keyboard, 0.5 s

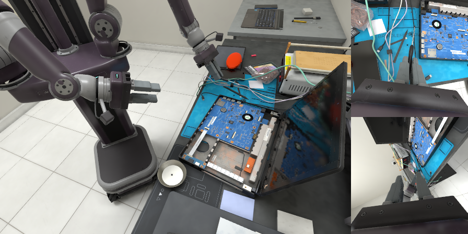R -97 334 413, 89 38 25, -39 92 -2, 32. L 133 457 644, 49 78 -39, -62 -1 -78, 10. Camera 1291, -7 73 68, 99 10 0

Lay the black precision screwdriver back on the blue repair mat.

L> d1 f13 x10
